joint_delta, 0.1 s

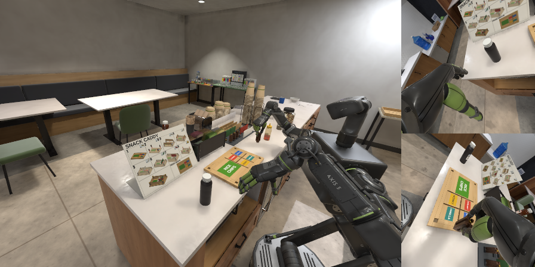R joints 6 71 35 120 104 -100 -14, 324 -367 384, 1 -1 -100, 70 71 0, 8, tips 15 32 124, 16 64 125, 6 45 63, -10 43 56, -22 42 50. L joints 113 70 -76 120 86 -93 48, 419 288 453, 0 1 -100, -100 1 0, 96, tips 15 12 123, 21 -106 124, 4 -106 125, -13 -107 122, -28 -104 102. Torso joints 403. Base. Camera 554 786 888, 15 -89 -43, -98 -19 4

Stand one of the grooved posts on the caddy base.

R505490462551534522475492t501511497i501490497m500500500r500500500l501499501 B500500500
